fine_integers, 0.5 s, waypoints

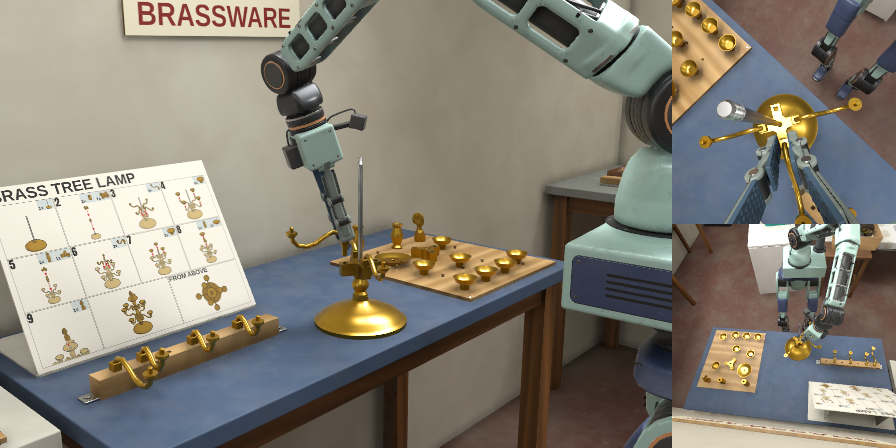R 543 18 168, -18 -26 -95, -82 57 0, 13. Base. Camera -206 958 460, 61 -76 -23, -78 -63 -1
54299,1838,16790,13183,-25318,2162,1328,0,0,0

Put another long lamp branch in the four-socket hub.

54564,1416,15582,13070,-25371,2144,0,7,-15,-1
